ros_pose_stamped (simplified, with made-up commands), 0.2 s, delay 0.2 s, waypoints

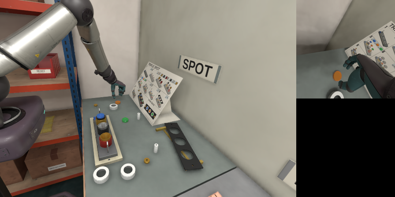R 508 403 63, 2 1 -100, 82 58 2, 46, tips 15 16 125, 23 77 125, 7 77 125, -10 40 66, -21 39 59. Base. Camera 320 -479 472, 40 81 -43, 91 -40 7
pose: {position: {x: 0.5076, y: 0.4026, z: 0.0631}, orientation: {x: 0.460, y: 0.888, z: 0.010, w: 0.005}}
gripper: {position: 0.0459}
thumb: {thumb_x: 0.0149, thumb_y: 0.0160, thumb_z: 0.1246}
index: {index_x: 0.0234, index_y: 0.0771, index_z: 0.1250}
middle: {middle_x: 0.0066, middle_y: 0.0768, middle_z: 0.1251}
ring: {ring_x: -0.0101, ring_y: 0.0404, ring_z: 0.0660}
little: {little_x: -0.0214, little_y: 0.0387, little_z: 0.0593}
base: {forward: 0.0000, left: 0.0000, turn_left: 0.000}

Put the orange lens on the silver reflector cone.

pose: {position: {x: 0.5093, y: 0.4041, z: 0.0629}, orientation: {x: 0.461, y: 0.887, z: 0.011, w: 0.006}}
gripper: {position: 0.0461}
thumb: {thumb_x: 0.0150, thumb_y: 0.0155, thumb_z: 0.1238}
index: {index_x: 0.0243, index_y: 0.0777, index_z: 0.1249}
middle: {middle_x: 0.0065, middle_y: 0.0768, middle_z: 0.1251}
little: {little_x: -0.0212, little_y: 0.0386, little_z: 0.0592}
base: {forward: 0.0005, left: 0.0000, turn_left: 0.000}
